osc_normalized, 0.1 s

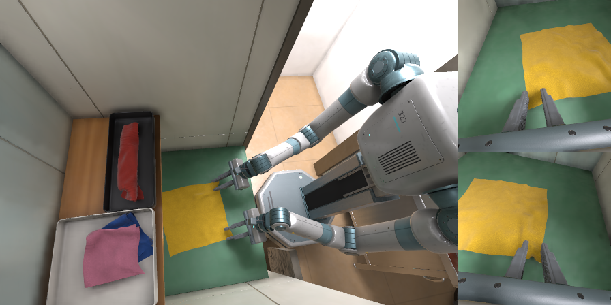R 627 -60 829, 66 7 -74, 10 -100 0, 29. L 596 158 826, 66 6 -75, 10 -100 0, 28. Base. Camera 723 210 1850, -16 -38 -91, -98 14 12

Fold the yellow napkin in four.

[0.000, -0.001, -0.006, 0.000, 0.000, 0.000, 0.55, 0.000, -0.003, -0.003, 0.000, 0.000, 0.000, 0.56, 0.000, 0.000, 0.000]
